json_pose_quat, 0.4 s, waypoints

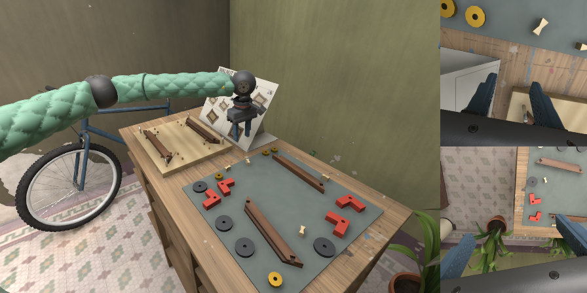R 678 -420 483, 0 0 -100, 0 100 0, 110. L 899 82 92, 0 0 -100, -95 30 0, 45. Base. Camera 284 -330 519, 64 55 -54, 64 -77 -3
{"right": {"position": [0.678, -0.420, 0.483], "rotation": [0.001, 0.000, -1.000, -0.001], "gripper": 0.110}, "left": {"position": [0.899, 0.082, 0.092], "rotation": [0.000, -0.590, 0.807, 0.000], "gripper": 0.045}, "base": [0.000, 0.000, 0.000]}

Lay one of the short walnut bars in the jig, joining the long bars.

{"right": {"position": [0.678, -0.420, 0.482], "rotation": [0.001, 0.000, -1.000, 0.000]}, "left": {"position": [0.928, -0.072, 0.091], "rotation": [-0.001, -0.581, 0.814, 0.001]}, "base": [0.000, 0.000, -0.001]}
